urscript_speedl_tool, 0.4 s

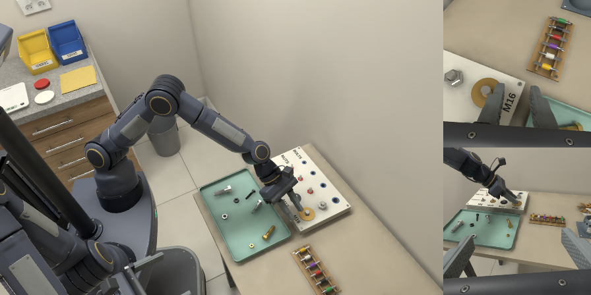R -200 760 292, 76 34 56, 61 -6 -79, 110. L 123 942 546, 48 71 -51, -73 1 -68, 31. Base. Camera 1023, -8 75 66, 99 11 0

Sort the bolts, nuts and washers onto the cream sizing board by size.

speedl(in_tool([0.000, 0.000, 0.000, 0.00, 0.00, 0.00]), a=5) # right
rq_move(0) # right
speedl(in_tool([-0.053, 0.233, -0.039, -0.40, 0.03, 0.41]), a=5) # left
rq_move(183) # left
set_base([0.000, 0.000, 0.000])
